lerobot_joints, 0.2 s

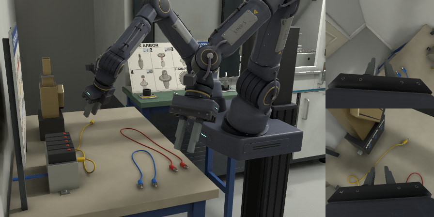R joints -28 50 -6 85 -52 60 110, 564 -107 958, 29 -41 -86, -83 -56 -1, 27. L joints 16 5 -5 118 -57 30 60, 420 426 1013, 38 32 -87, 65 -76 0, 25. Torso joints 538. Base. Camera 753 1159 1344, -34 -90 -28, -94 35 1
{"right_j1.pos": -28.3, "right_j2.pos": 50.4, "right_j3.pos": -6.5, "right_j4.pos": 84.9, "right_j5.pos": -52.2, "right_j6.pos": 59.6, "right_j7.pos": 110.3, "right_grip.pos": 24, "left_j1.pos": 16.2, "left_j2.pos": 5.4, "left_j3.pos": -4.7, "left_j4.pos": 118.3, "left_j5.pos": -57.0, "left_j6.pos": 29.8, "left_j7.pos": 59.7, "left_grip.pos": 23, "t1.pos": 537.5, "forward.pos": 0.0, "left.pos": 0.0, "turn_left.pos": 0.0}

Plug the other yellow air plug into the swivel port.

{"right_j1.pos": -25.2, "right_j2.pos": 48.5, "right_j3.pos": -7.9, "right_j4.pos": 86.2, "right_j5.pos": -51.1, "right_j6.pos": 61.3, "right_j7.pos": 114.7, "right_grip.pos": 24, "left_j1.pos": 16.2, "left_j2.pos": 5.4, "left_j3.pos": -4.7, "left_j4.pos": 118.3, "left_j5.pos": -57.0, "left_j6.pos": 29.8, "left_j7.pos": 59.7, "left_grip.pos": 23, "t1.pos": 537.5, "forward.pos": 0.0, "left.pos": 0.0, "turn_left.pos": 0.0}
